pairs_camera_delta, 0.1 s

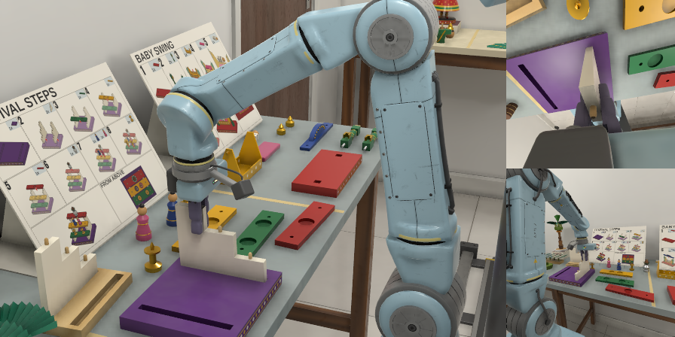R -88 90 1149, 3 92 40, 38 -38 84, 11. Camera 617, 0 -93 -37

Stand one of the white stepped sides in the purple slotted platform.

position x=+3 y=+3 z=+4 rotation rx=-1.0 ry=-0.7 rz=+1.9 grip=-11
